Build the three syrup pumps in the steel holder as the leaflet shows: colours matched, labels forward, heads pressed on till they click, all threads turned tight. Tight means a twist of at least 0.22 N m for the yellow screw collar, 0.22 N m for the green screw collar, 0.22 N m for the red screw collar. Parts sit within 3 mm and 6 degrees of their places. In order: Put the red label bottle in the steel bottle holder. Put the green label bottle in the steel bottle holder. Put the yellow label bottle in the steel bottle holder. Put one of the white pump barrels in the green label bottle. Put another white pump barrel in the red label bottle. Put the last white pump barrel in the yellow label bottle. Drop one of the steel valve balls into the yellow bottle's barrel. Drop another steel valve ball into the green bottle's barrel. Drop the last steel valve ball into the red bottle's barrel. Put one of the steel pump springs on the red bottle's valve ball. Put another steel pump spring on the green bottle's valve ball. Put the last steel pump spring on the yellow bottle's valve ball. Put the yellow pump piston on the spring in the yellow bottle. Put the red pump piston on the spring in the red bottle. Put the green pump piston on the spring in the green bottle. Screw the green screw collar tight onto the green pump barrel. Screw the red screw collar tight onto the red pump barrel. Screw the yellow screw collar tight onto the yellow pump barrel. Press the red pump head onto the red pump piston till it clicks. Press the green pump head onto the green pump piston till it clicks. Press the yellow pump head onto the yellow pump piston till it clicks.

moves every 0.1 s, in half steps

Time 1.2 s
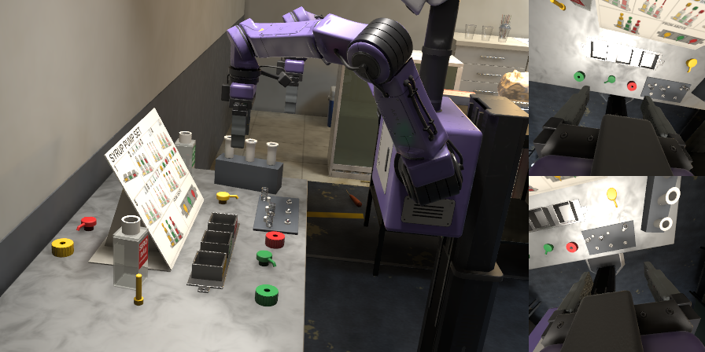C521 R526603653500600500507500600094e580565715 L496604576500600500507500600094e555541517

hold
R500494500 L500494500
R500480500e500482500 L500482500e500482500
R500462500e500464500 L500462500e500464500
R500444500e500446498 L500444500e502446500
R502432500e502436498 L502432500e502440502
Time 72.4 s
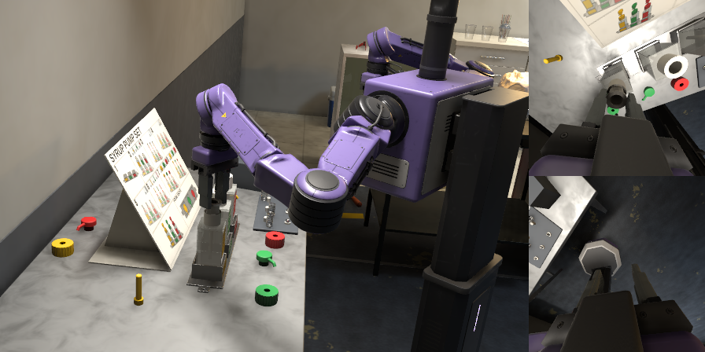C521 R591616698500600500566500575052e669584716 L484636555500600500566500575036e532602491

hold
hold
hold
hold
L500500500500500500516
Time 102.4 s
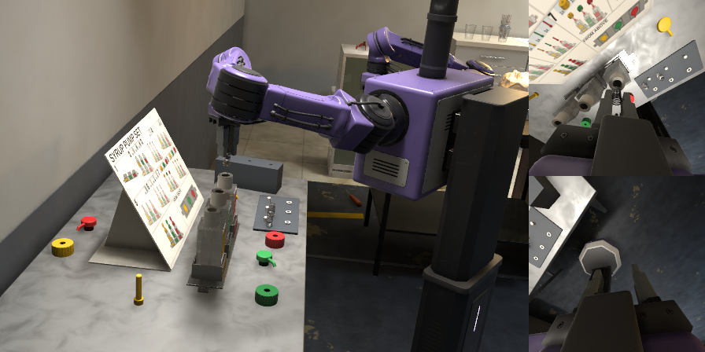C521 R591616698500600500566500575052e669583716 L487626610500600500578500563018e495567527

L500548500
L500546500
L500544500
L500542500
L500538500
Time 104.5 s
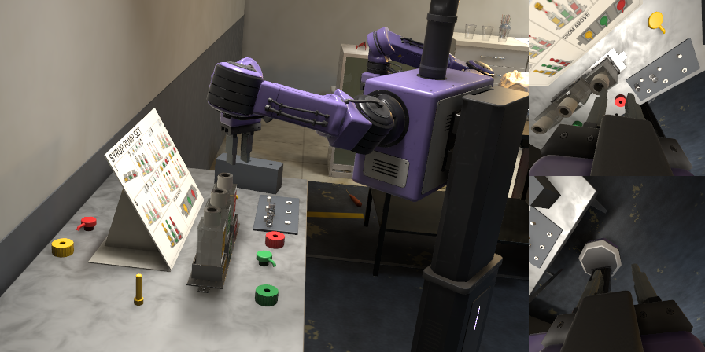C521 R591615698500600500566500575052e669583716 L496632618500600500578500563033e492565535

L612570591e480488628
L603594584e485510634
L592610575e488528627
L573608560e493538607
L552594542e497538581
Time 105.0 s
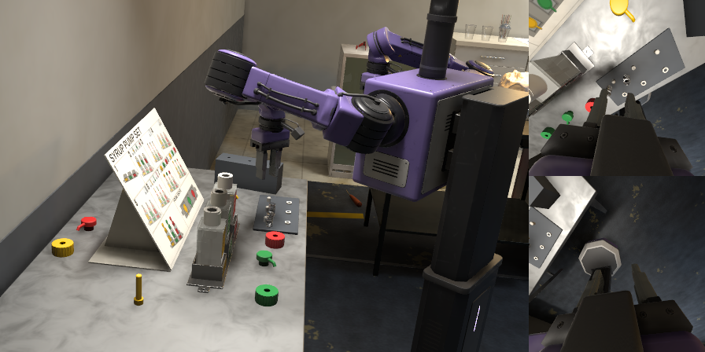C521 R591616698500600500566500575052e669583716 L516648634500600499578501563033e489565560

L532568523e498532548
L515542511e498522522
L506522503
hold
hold
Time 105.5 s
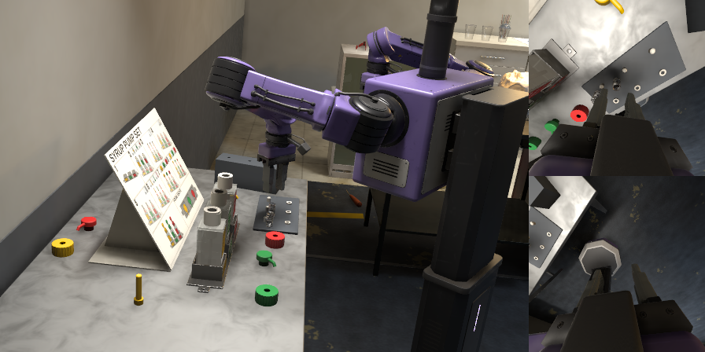C521 R591616698500600500566500575052e669583716 L520657637500600500578500563033e489569566

hold
hold
hold
L500516498
L498532500
L498552500
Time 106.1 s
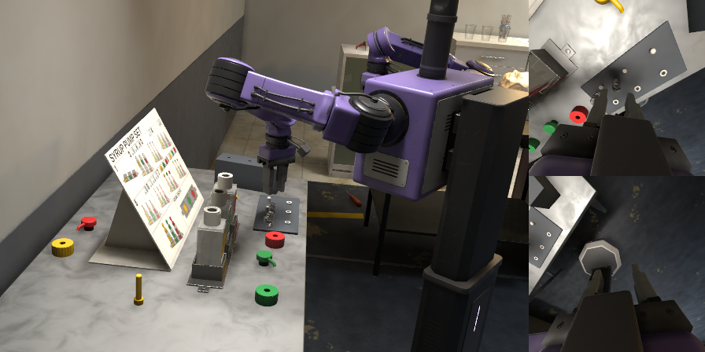C521 R591616698500600500566500575052e669583716 L520659637500600500578500563033e489570567

L498560500e497534514
L500556500e497534512
L500548498
L500530500
hold
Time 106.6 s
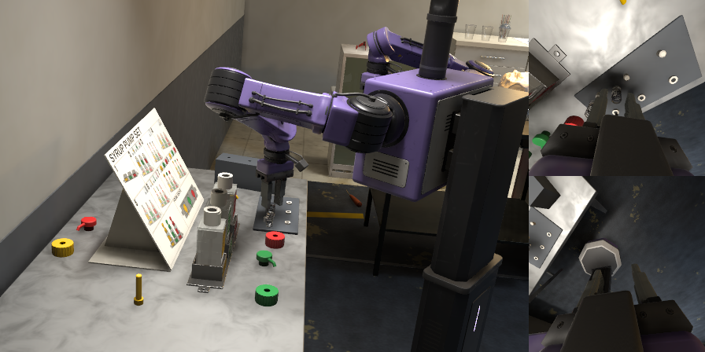C521 R591616698500600500566500575052e669584716 L519669637500600500578500563033e488576569

hold
hold
hold
L500500500500500500479
hold
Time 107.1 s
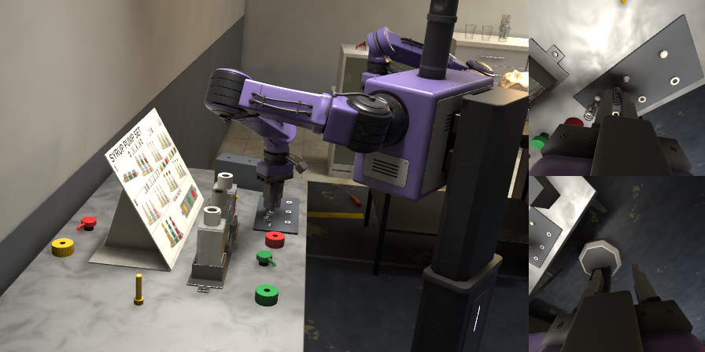C521 R591616698500600500566500575052e669584716 L519670637500600500578500563018e488576569

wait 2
L500488500
L500466498
L493434487
L479404464e498452432
L461382439e501448396
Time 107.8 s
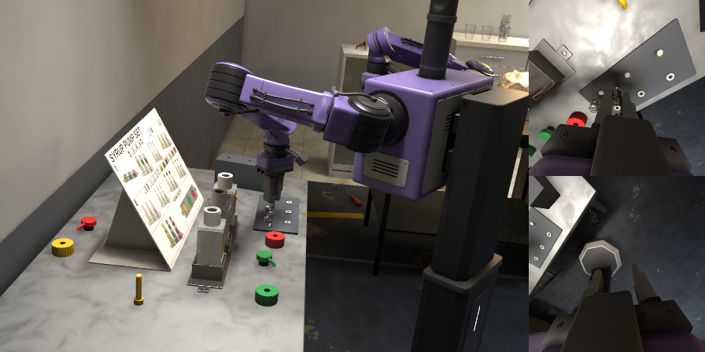C521 R591616698500600500566500575052e669583716 L518662636500600500578500563018e488572566

L449370416e507454363
L440368403e518462350
L437368395e529472345
L433374393e538490348
L433378389e544510354
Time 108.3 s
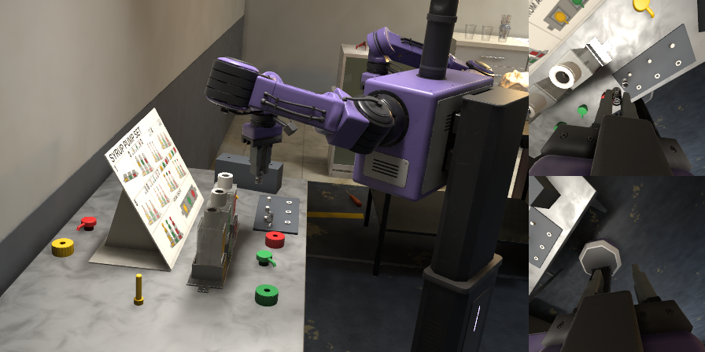C521 R591616698500600500566500575052e669584716 L507637618500600501578499563018e492565537

L428388381
L423400374
L419426368
L417462366
L428498383
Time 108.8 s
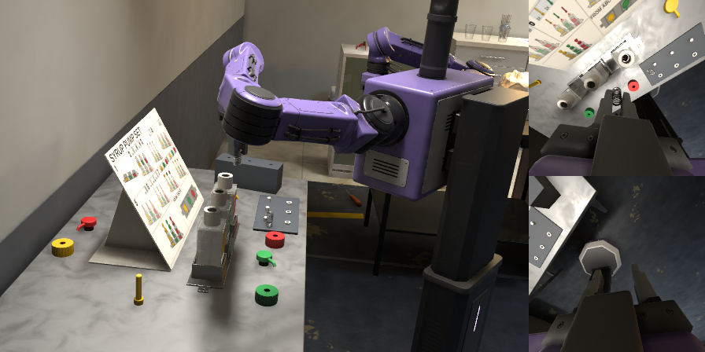C521 R591616698500600500566500575052e669583716 L493619595500600501578499563018e503574511

L447528414
L468538446
L482532473
L493520489
hold
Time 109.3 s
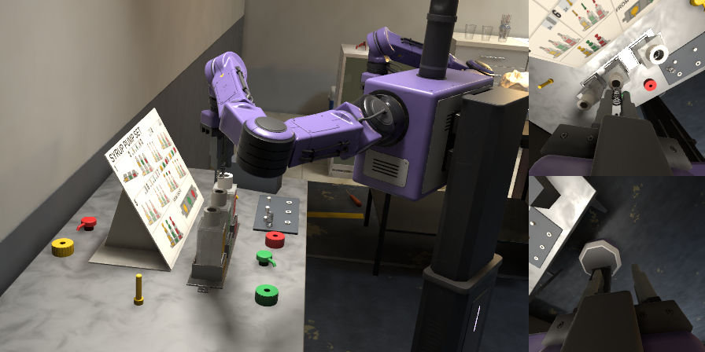C521 R591616698500600500566500575052e669583716 L485624583500600500578500563018e508584504

hold
hold
hold
hold
L500514498
L498528498
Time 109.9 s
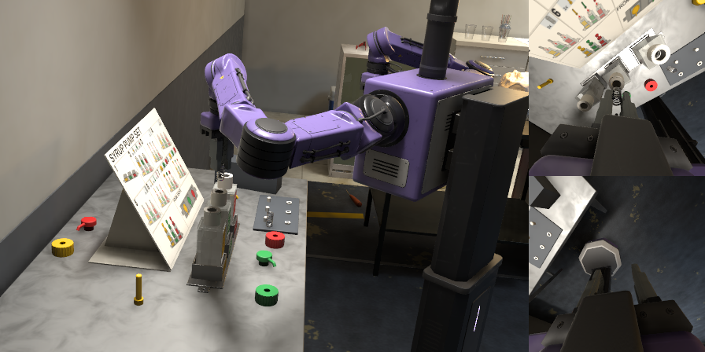C521 R591616698500600500566500575052e669583716 L485625583500600500578500563018e509584504

L498542498
L498548498
L500548498
L502546500
L502540500
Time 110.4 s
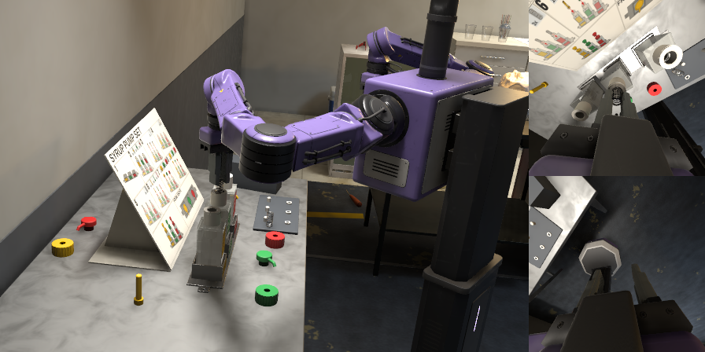C521 R591616698500600500566500575052e669583716 L485634583500600500578500563018e509586503

L502538500
L500526500
hold
hold
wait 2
L500500500500500500516
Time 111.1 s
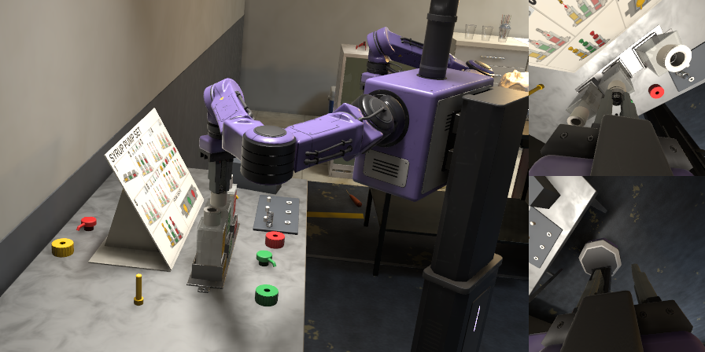C521 R591616698500600500566500575052e669583716 L485638583500600500578500563018e510587503

hold
hold
hold
hold
hold
L502488502
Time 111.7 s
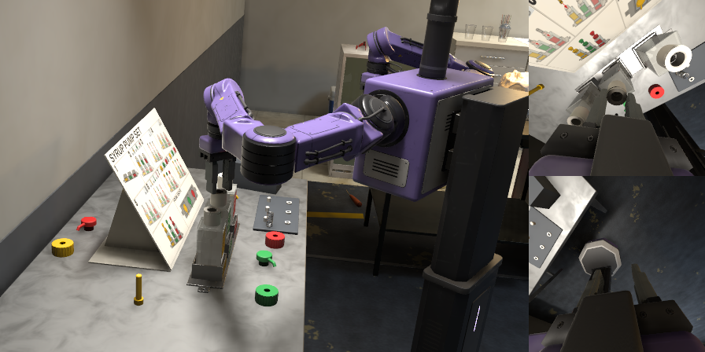C521 R591616698500600500566500575052e669583716 L485638583500600500578500563034e510587503

L504468506500502500500
L522454526500504500500
L549450558500508500500
L578470592500510500500
L600500616500512500500
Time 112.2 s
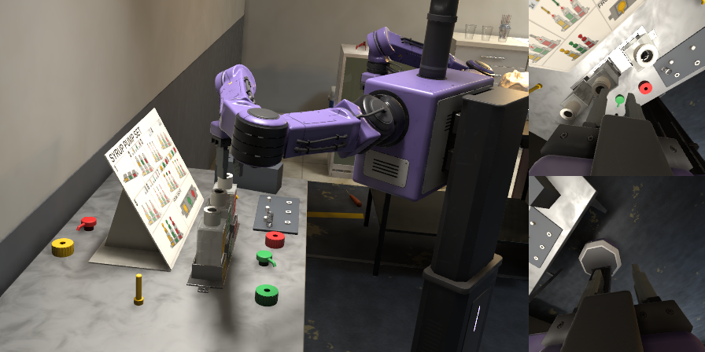C521 R591615698500600500566500575052e669583716 L493631592500600500580500560034e505581507

L609536626500514500500e430408622
L611568625500514500500e430426646
L604592618502516498500
L597610608502516498500
L579612588504514498500
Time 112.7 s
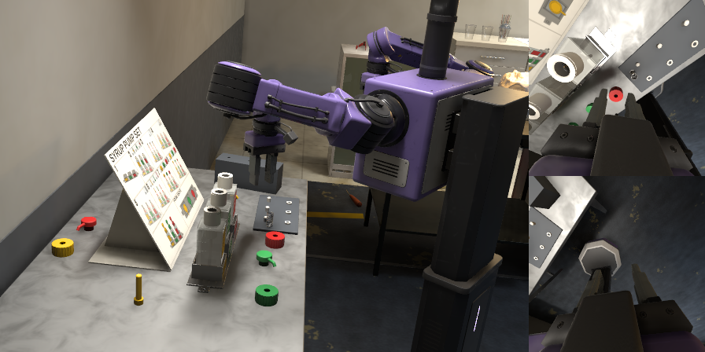C521 R591616698500600500566500575052e669583716 L512645615499600498585502552034e492566535

L557598564504510498500
L535574537504508498500
L520546518e491522533
hold
L502510502
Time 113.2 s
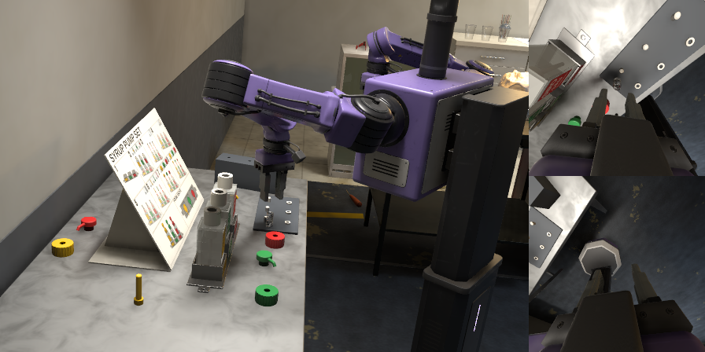C521 R591616698500600500566500575052e669583716 L518657621500600499588500548034e489568550

hold
hold
hold
hold
L500516500
L500532500
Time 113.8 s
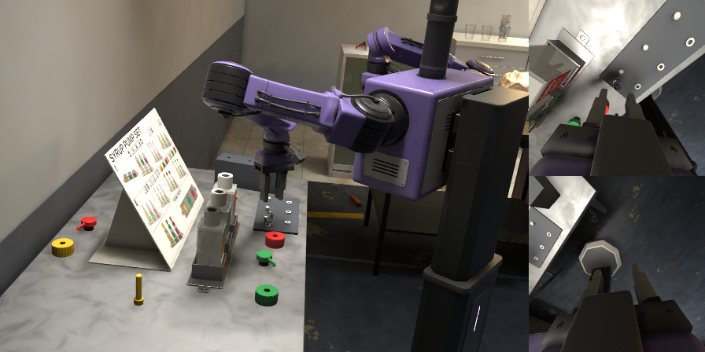C521 R591616698500600500566500575052e669583716 L518657621500600500588500548034e488569550

L498552502
L498560500
L498558500e493532513
L500548500
L500530500502500502500
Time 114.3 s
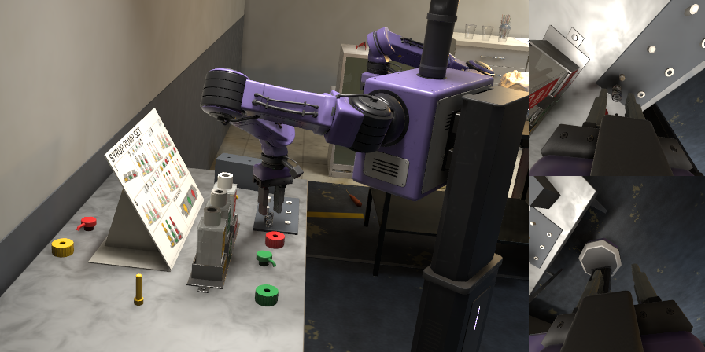C521 R591616698500600500566500575052e669583716 L518668621501600499588500548034e487574553

hold
hold
hold
hold
L500500500500500500479
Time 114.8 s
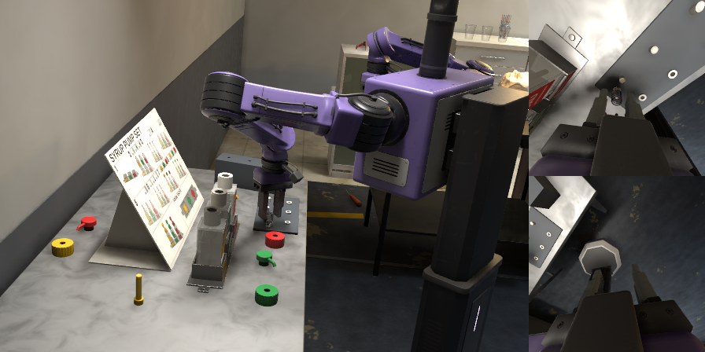C521 R591616698500600500566500575052e669583716 L518670621500600500588500548034e487575554

hold
hold
hold
L500496500
L500480500500500500495
L498458496
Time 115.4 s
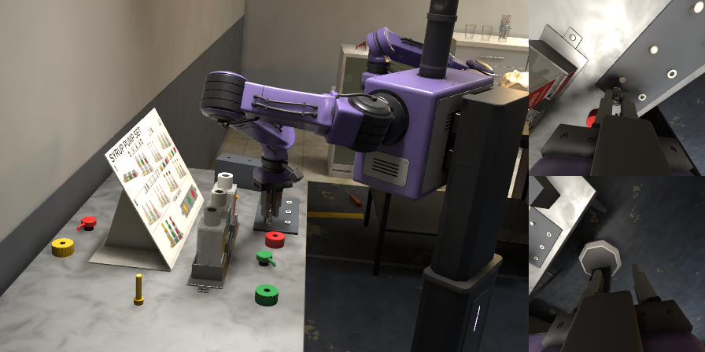C521 R591616698500600500566500575052e669583716 L518669621500600500588500548018e487575554

L488426477
L476402452e519464408
L462388425e529476365
L454382405e543496342
L447382394
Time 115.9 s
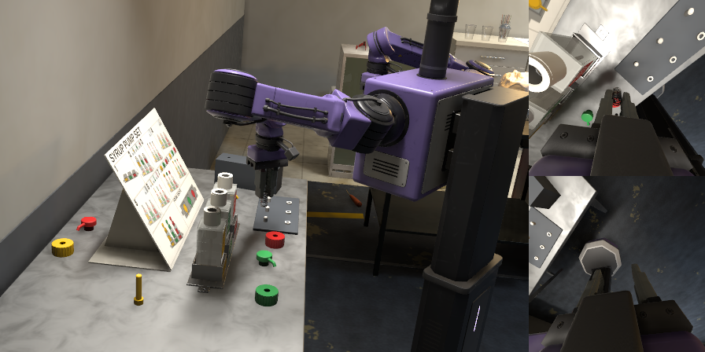C521 R591616698500600500566500575052e669583716 L512649610500600501587500548018e491569535

L445384388
L445388386
L444392382
L442400378
L437406373
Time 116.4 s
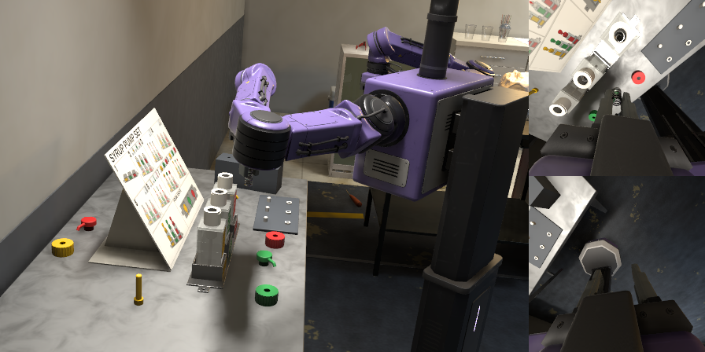C521 R591616698500600500566500575052e669583716 L501628588500600502587499549018e506582506

L433420367
L429436363
L428468361e578564453
L431498367e579546457
L447526394e569532466
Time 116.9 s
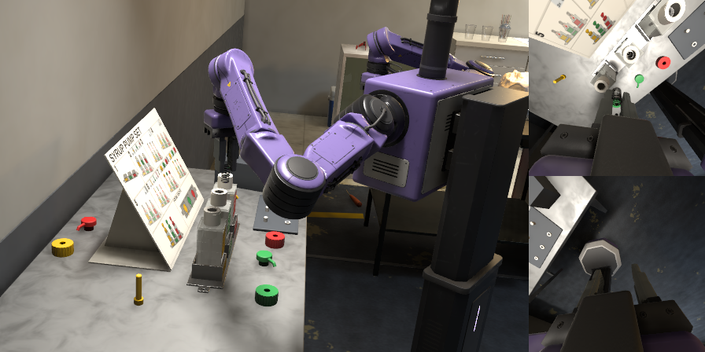C521 R591616698500600500566500575052e669583716 L488619563500600502588499548018e522598495

L464538425e554520476
L480534457e535512485
L490522479e517500493
L495510492e508496495
Le504500498
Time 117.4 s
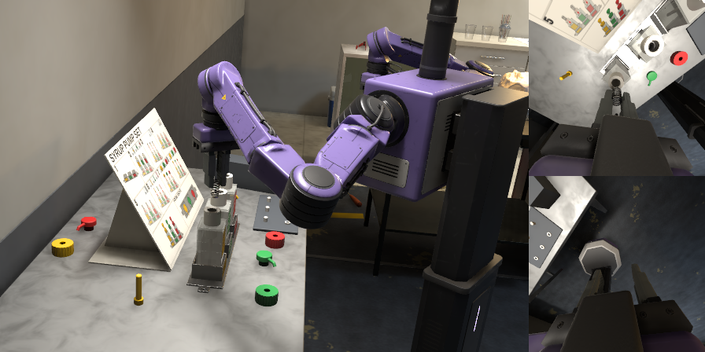C521 R591616698500600500566500575052e669584716 L484624555500600500588500548018e529600492

hold
hold
hold
hold
L498516500
L496530500
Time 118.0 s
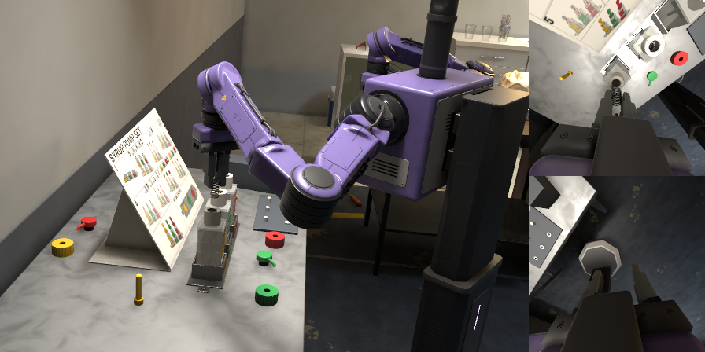C521 R591616698500600500566500575052e669583716 L484624555500600500588500548018e529601492

L494544500
L496548500
L498548500
L500544500500500500500
L502540500
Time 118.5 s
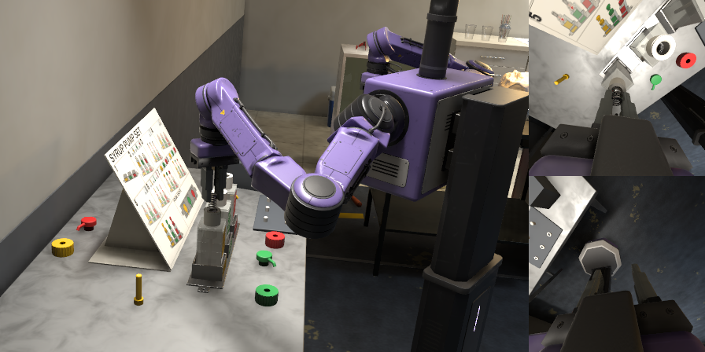C521 R591616698500600500566500575052e669583716 L483633555500600500588500548018e531605492

L500536500
L500526500
hold
hold
hold
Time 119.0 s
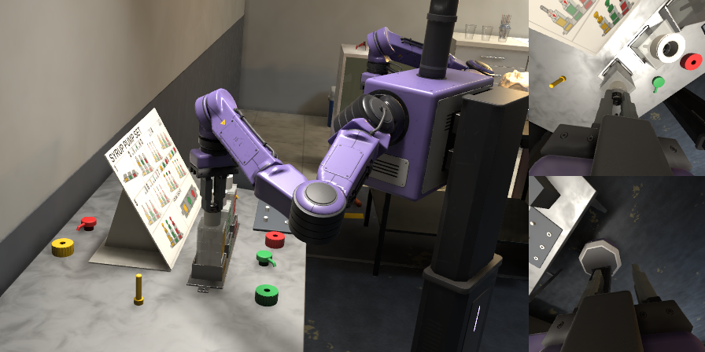C521 R591616698500600500566500575052e669583716 L483638555500600500588500548018e533608492

hold
L500500502500500500514
hold
hold
L500500500
L500488498
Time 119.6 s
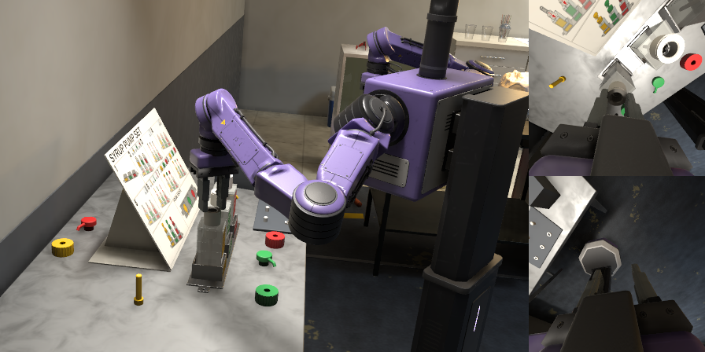C521 R591616698500600500566500575052e669583716 L483638556500600500588500548032e533608493

L498470494
L480452476
L454446448
L425460418
L403488394e498492498
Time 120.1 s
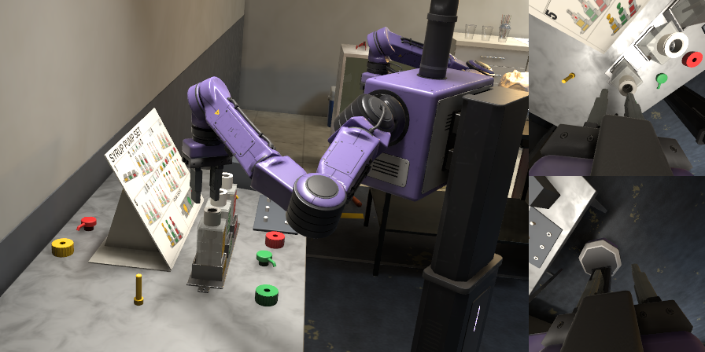C521 R591616698500600500566500575052e669583716 L478630550500600500588500548032e532604492

L392524382e498504502
L392554378e497522508
L398580384e495540516
L407600395e492554525
L427606416e492554527
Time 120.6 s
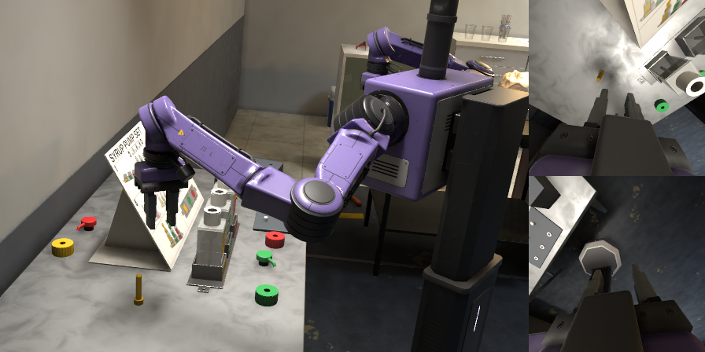C521 R591616698500600500566500575052e669584716 L458640527501600501587499548032e531608493

L449594442e496548524
L471572466
L485544485
L494524495
L498510498
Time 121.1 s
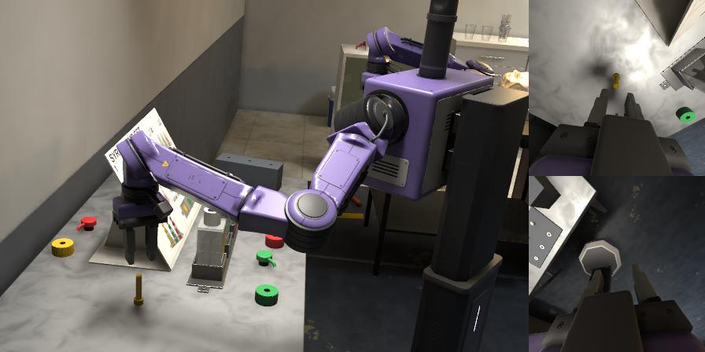C521 R591616698500600500566500575052e669583716 L451653520501600500588499548032e530615497

hold
hold
hold
L498518502
L496538504
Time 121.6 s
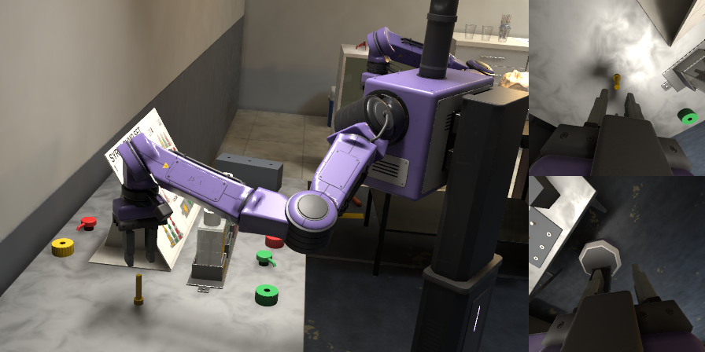C521 R591616698500600500566500575052e669583716 L451654520500600500588500548032e530615497

L496560504e505528512
L496572502e507534515
L498568502e509534515
L500556500e507524511
Le507516507
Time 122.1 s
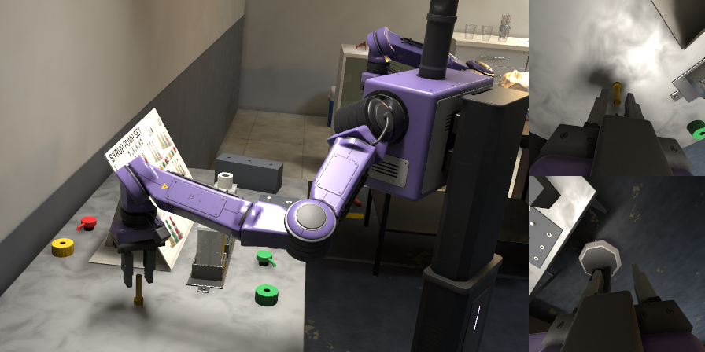C521 R591616698500600500566500575052e669583716 L450667520500600500588500548032e531620499

L502518500
L500506500
hold
hold
L500500500500500500468
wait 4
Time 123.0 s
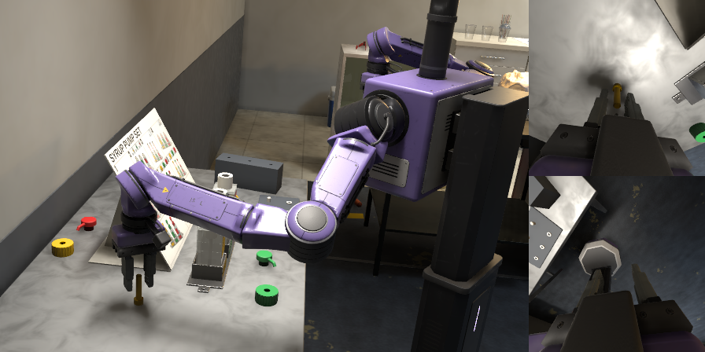C521 R591616698500600500566500575052e669583716 L450668520500600500588500548032e531621500

hold
hold
hold
L500496500
L502476504
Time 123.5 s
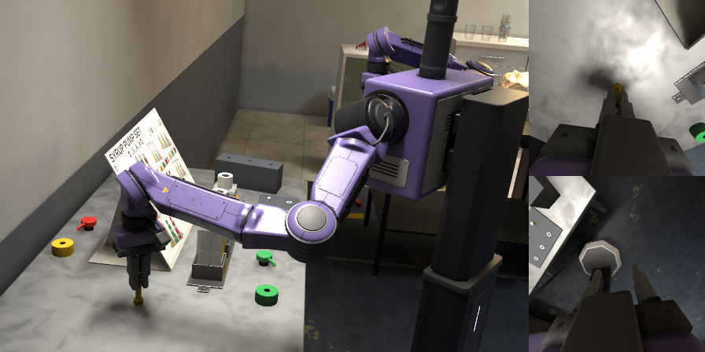C521 R591616698500600500566500575052e669583716 L450668520500600500588500548011e531621500

L507450507
L522412524e500466480
L539378541e502452472
L557356560e501438468
L566346571e495424466
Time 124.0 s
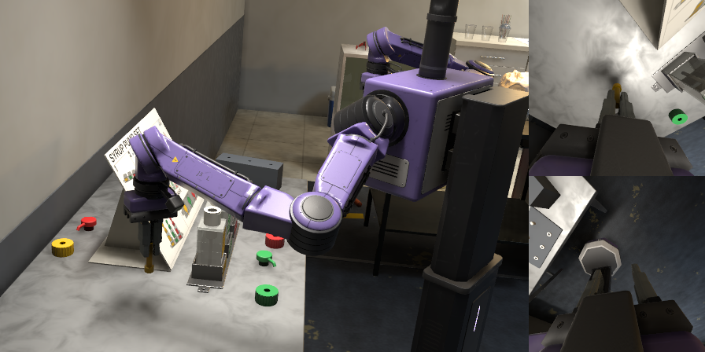C521 R591616698500600500566500575052e669583716 L456649526499600500587501549011e532615496

L573346578e491416469
L577350582e484410475
L583358587e480410482
L588370595
L593404601
